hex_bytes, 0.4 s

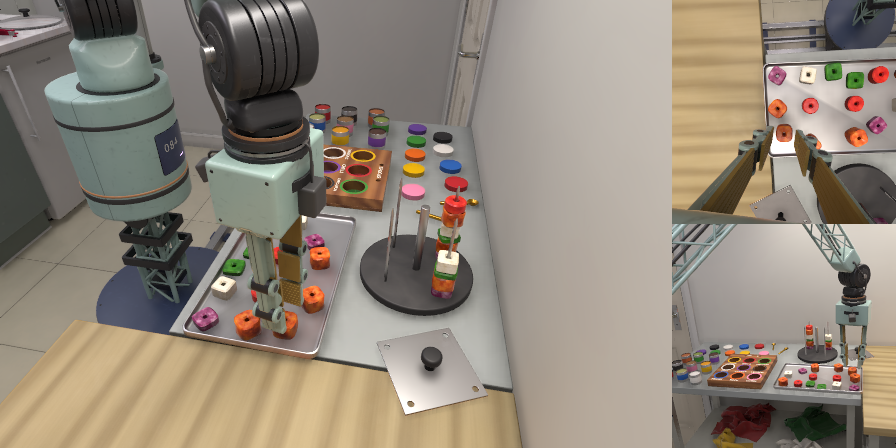R -69 441 417, 0 100 0, 37 0 93, 42. Camera 1365, 1 59 81, 100 -1 0

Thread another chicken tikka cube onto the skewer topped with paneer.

8007FD8B4800800800C2C
